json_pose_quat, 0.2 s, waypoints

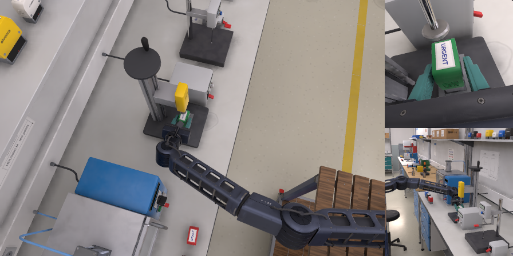R 319 911 77, 87 0 -50, 0 -100 0, 48. Camera -131 709 1241, 34 12 -93, 28 -96 -2
{"arm": {"position": [0.319, 0.911, 0.077], "rotation": [0.001, 0.865, -0.001, 0.502], "gripper": 0.048}}

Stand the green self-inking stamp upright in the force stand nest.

{"arm": {"position": [0.320, 0.911, 0.077], "gripper": 0.077}}
